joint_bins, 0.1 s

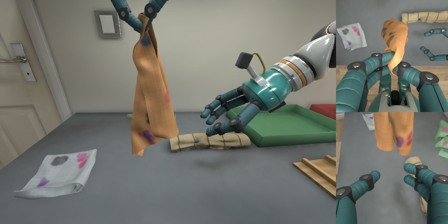R joints 80 67 -90 103 133 -30 27, 461 -95 141, 10 74 -67, 99 -14 0, 39, tips 0 -29 146, 12 28 147, -12 28 147. L joints 119 43 -89 84 -63 86 -28, 463 45 330, 1 -1 -100, -2 -100 1, 0, tips 0 5 143, 12 -5 146, -12 -5 145. Torso joints 486. Base. Head 0 26. Camera 196 1 295, 90 0 -43, 0 -100 0

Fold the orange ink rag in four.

129 130 127 131 127 130 130 80 128 128 128 128 128 128 128 128 128 132 130 124 132 130 125 141 0 128 128 128 128 128 128 128 128 128 128 128 128 128 128 128
